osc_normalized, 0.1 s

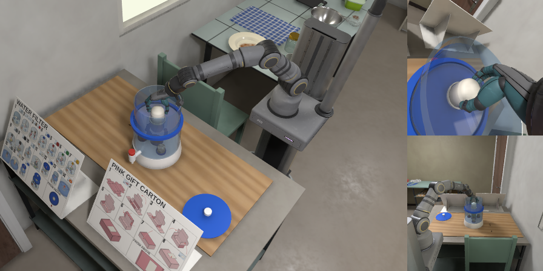R 542 -342 264, -1 1 -100, 49 -87 -1, 56, tips 14 5 104, 20 74 105, 4 74 105. Base. Camera 1317 350 1317, -57 -34 -75, -61 78 11

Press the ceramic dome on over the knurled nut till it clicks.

[0.019, 0.063, 0.105, 0.003, 0.001, 0.020, -0.85, -0.002, -0.010, 0.003, 0.000, 0.012, 0.000, 0.003, 0.012, 0.000, 0.000, 0.000, 0.000]
